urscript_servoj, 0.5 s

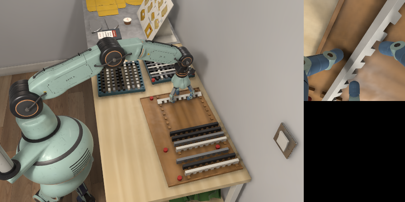R joints 125 71 48 6 65 95, -420 -561 29, 0 0 -100, -73 69 0, 64, tips 0 -26 147, 41 23 147, -40 23 147. Torso joints 291. Base. Camera -852 399 1073, 37 -59 -72, -85 -53 0
servoj([2.1859, 1.2333, 0.8397, 0.1031, 1.1396, 1.6653])
rq_move(140)
set_thumb([0.000, -0.026, 0.147])
set_index([0.041, 0.023, 0.147])
set_middle([-0.040, 0.023, 0.147])
set_torso([0.291])
set_base([0.000, 0.000, 0.0000])

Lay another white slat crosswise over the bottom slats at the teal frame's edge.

servoj([2.1917, 1.2342, 0.8465, 0.1027, 1.1321, 1.6593])
rq_move(152)
set_thumb([0.000, -0.020, 0.147])
set_index([0.033, 0.019, 0.147])
set_middle([-0.034, 0.019, 0.147])
set_base([0.000, 0.000, 0.0006])
